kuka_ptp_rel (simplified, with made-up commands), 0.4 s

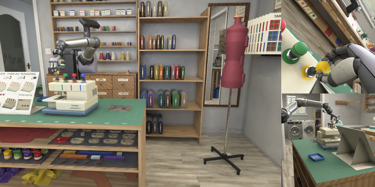R joints 127 35 -105 92 87 -53 -46, 74 -684 273, 0 0 -100, -7 -100 0, 22, tips 13 22 104, 20 57 104, 5 56 105, -8 35 50. Torso joints 792. Base. Camera 722 -1871 388, -7 98 -21, 100 8 0

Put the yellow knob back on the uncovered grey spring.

PTP_REL {A1 0.02, A2 0.32, A3 0.39, A4 -0.09, A5 0.24, A6 0.41, A7 -0.25}
GRIP(7.4)
